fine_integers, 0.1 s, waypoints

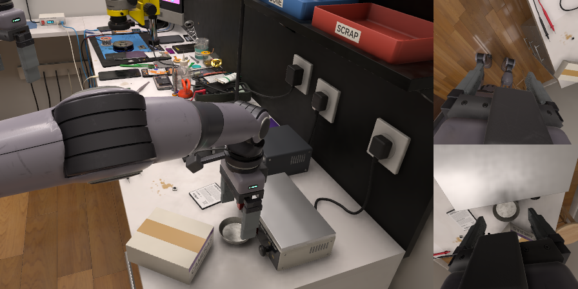R 427 -567 61, 0 1 -100, -71 -71 -1, 94. L 398 -68 272, 0 0 -100, 0 -100 0, 94. Camera -68 -733 565, 77 33 -55, 42 -91 3
42671,-56714,6096,-28906,12008,126,9400,39815,-6755,27242,31406,43,1,9400

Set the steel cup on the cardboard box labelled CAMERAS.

42663,-56720,4312,-28971,11800,34,9400,39816,-6755,27239,31406,41,-1,9400
